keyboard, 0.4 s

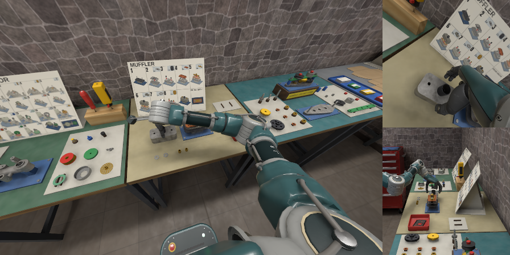R -145 483 413, -1 100 0, -25 0 97, 73, tips 15 3 124, 24 91 125, 6 91 125, -10 40 66, -21 39 59. Base. Head -16 49. Camera 548, 0 75 66, 100 0 0

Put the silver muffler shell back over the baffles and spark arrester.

> a1 f24 s1 x2
